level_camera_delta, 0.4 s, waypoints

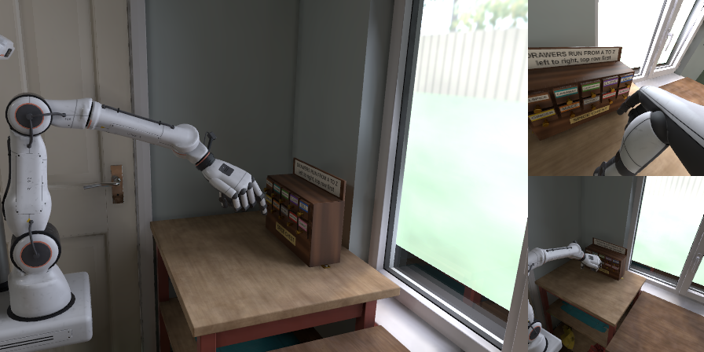R -51 444 1334, 20 90 39, 90 -1 -44, 84, tips 21 -6 177, 22 138 178, 9 62 105, -14 57 93, -30 56 84. Base. Camera 600, 1 25 97, 100 -3 0

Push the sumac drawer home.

R479492512500493502501t501501500i500500500m500500500r500500500l500500499 B500500500
